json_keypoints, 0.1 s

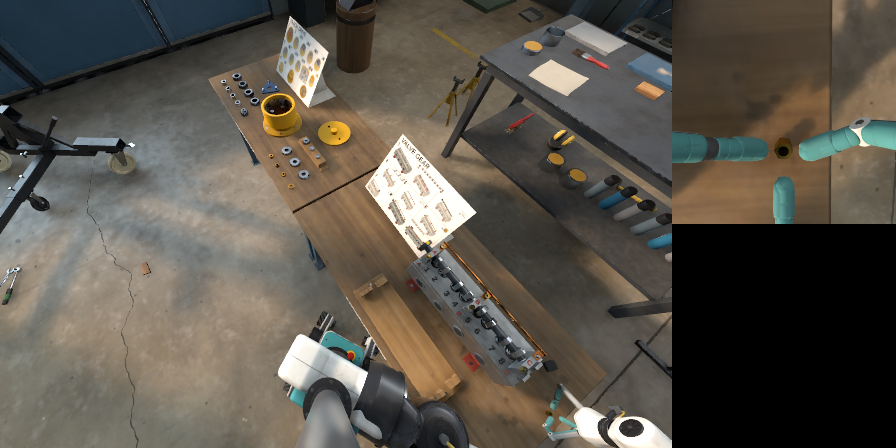R 235 -679 5, 0 0 -100, -90 -45 -1, 25, tips 0 -19 168, 16 9 167, -16 9 167. Base. Camera 83 16 1019, 39 21 -89, 46 -89 -1
{"arm": {"points": [234.4, -679.1, 125.0, 255.2, -668.6, 5.2, 214.7, -688.8, 4.9], "thumb": [0.0, -19.4, 167.6], "index": [16.3, 9.5, 167.1], "middle": [-16.3, 9.4, 167.0]}, "base": [0.0, 0.0, 0.000]}

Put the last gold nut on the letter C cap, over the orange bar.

{"arm": {"points": [234.2, -677.1, 102.4, 256.2, -670.6, -17.6, 213.3, -685.0, -17.7], "thumb": [0.0, -19.3, 166.9], "index": [16.3, 9.6, 167.0], "middle": [-16.2, 9.3, 167.0]}, "base": [0.1, -0.2, 0.000]}
